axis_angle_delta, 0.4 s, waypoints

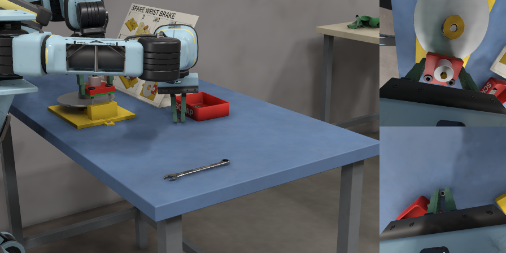R 538 -197 16, 0 -1 -100, -86 51 0, 12. L 367 -29 92, 0 0 -100, 100 1 0, 76. Base. Camera -326 -1636 533, 50 81 -31, 84 -54 -2

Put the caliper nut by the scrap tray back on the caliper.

right position: 0.0 0.0 2.3; rotation: 0.09 0.00 1.00 5.0; gripper: 0.0
left position: 0.0 0.0 -1.9; gripper: 6.6
base: 0.0 0.0 0.0
